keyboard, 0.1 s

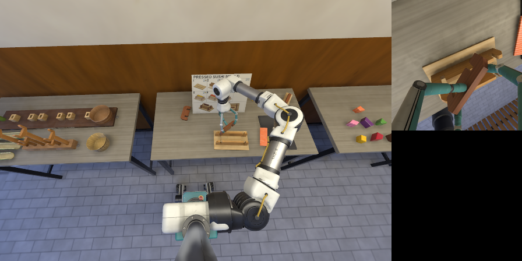R 201 890 464, 22 94 -27, 58 -35 -73, 77, tips 0 15 188, 50 32 200, -51 33 199. Base. Camera 1018, 0 90 43, 100 0 0

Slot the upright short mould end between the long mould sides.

> a1 s4 e8 x15
